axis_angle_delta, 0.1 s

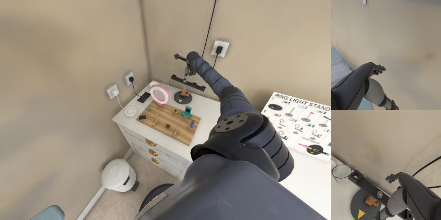R 549 -669 224, 9 7 -99, 40 -92 -3, 96, tips 15 -13 123, 24 106 124, 7 106 126, -10 40 66, -21 39 59. L 428 501 429, 76 -21 -61, -26 -96 0, 96, tips 15 12 123, 21 -106 124, 4 -106 125, -13 -107 122, -28 -104 102. Base. Head -42 49. Camera 108 -52 705, 48 -43 -76, -67 -74 0

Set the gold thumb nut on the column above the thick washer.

right position: -0.2 0.3 0.2; rotation: 0.00 0.00 1.00 1.5; gripper: 9.2; thumb: 0.0 0.8 0.1; index: 0.0 -1.3 0.1; middle: 0.0 -0.8 -0.1; ring: 0.0 0.0 0.0; little: 0.0 0.1 -0.1
left position: 0.0 0.0 0.0; thumb: 0.0 0.0 0.0
base: 0.0 0.0 0.0
